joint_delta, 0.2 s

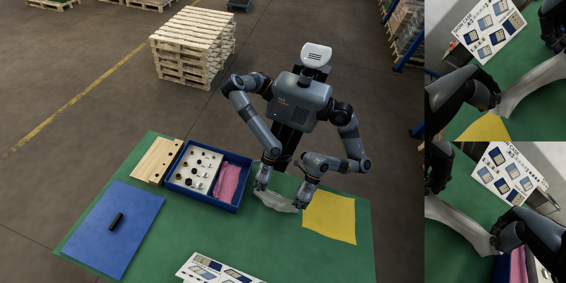R joints 112 39 -109 106 -113 55 -81, 500 28 967, 0 0 -100, 100 6 0, 0, tips 17 41 121, 24 57 123, 6 58 124, -13 55 121. L joints 9 45 -25 135 18 -90 51, 493 203 967, 1 0 -100, -100 -6 -1, 0, tips 17 -40 122, 24 -57 124, 6 -56 124, -13 -52 121. Torso joints 683. Base. Camera 1148 80 1985, -58 -31 -76, -51 86 3

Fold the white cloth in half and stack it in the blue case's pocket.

R510511506504516505486499t500502499i500499500m500500500r500501500 L511504510509519486496501t500496499i500503499m500501500r500500500
